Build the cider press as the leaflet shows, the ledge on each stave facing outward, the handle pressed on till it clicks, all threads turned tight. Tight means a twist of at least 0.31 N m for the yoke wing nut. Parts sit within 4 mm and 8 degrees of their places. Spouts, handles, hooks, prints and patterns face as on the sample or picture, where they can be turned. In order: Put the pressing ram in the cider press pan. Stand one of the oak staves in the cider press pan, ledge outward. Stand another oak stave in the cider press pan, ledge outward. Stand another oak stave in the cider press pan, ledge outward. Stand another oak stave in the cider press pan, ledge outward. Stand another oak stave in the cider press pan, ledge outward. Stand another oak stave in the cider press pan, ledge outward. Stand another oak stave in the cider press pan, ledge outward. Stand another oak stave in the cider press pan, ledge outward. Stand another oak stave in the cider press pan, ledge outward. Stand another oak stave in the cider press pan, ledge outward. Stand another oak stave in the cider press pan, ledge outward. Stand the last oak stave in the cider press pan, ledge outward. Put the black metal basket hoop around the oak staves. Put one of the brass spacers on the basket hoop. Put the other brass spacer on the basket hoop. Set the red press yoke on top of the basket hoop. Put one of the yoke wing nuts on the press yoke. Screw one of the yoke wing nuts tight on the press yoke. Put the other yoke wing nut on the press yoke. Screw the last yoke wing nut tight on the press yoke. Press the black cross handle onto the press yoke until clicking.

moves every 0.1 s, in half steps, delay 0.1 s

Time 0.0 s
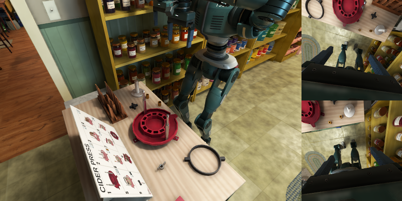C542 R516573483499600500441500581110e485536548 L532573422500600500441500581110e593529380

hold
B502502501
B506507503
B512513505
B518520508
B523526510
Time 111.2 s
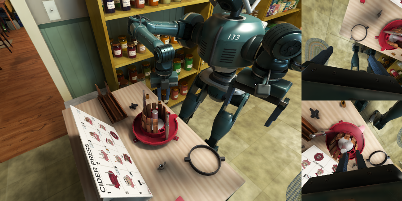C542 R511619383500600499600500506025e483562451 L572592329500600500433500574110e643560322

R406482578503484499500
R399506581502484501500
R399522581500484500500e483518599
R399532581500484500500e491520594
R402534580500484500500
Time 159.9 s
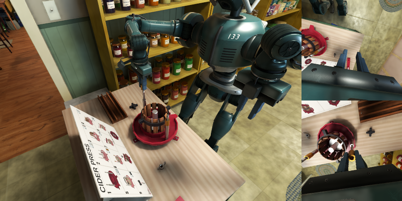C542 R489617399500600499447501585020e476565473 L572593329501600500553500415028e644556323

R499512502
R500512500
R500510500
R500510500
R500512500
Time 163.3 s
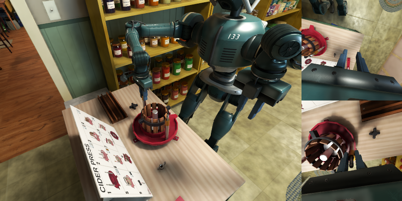C542 R489633399500600499447501585020e475573473 L572593329501600500553500415028e644556323

hold
hold
hold
hold
hold
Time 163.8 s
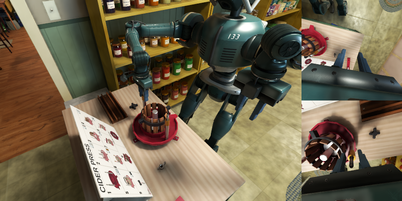C542 R489633399500600499447501585037e475573473 L572593329501600500553500415041e644556323

hold
R500494500 L498498499
R500478500 L494494494499500502500
R499452502 L485500487498498503500
R498424508 L468520475496498507500
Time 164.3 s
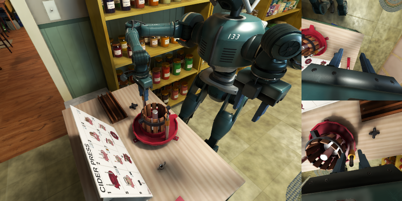C542 R489632399500600499447501585037e475572473 L572592329500600500553500415052e644556323

R494406522 L452548464492498509500
R488398541 L438570451490496513500
R483400562 L430584445489494515500
R479412578502502501500 L427588443490496517500
R477426586e511476575 L425592442490496517500e461528492
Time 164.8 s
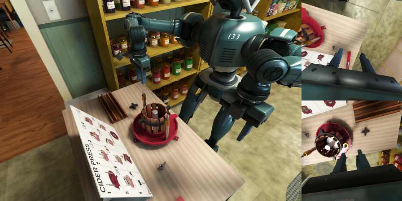C542 R487608408500600499447501585037e476564482 L559605319492599494556499417052e638560321

R478440584503500499500e512484576 L425592442488494516500
R482456573 L425594442488494516500
R487472552 L425594442488496516500
R492484530 L428594441488496516500
R496492511 L427592443488494516500
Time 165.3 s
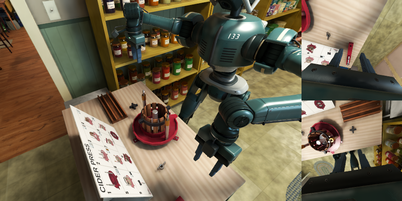C542 R482594427500600500447500585037e479561499 L539629303479596484559500419052e625569319

R498498503 L427592443488494516500
L425592442487496515500
L429588442487496515500
L435580448489494515500
L448566457490496513500
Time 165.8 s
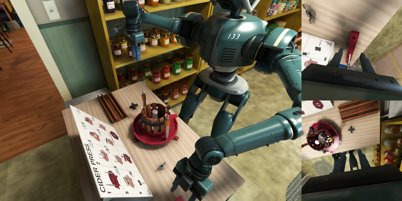C542 R481593429500600500447500585037e479561500 L520653288467591473563500422052e608583322

L461546471492498509500
L476528482494498506500
hold
hold
hold
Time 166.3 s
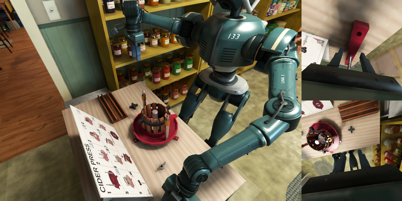C542 R481593429500600500447500585037e479561500 L512664281462587468564500423052e597592327

hold
L499514497
L502528497
L501534498
L501530498500498500500
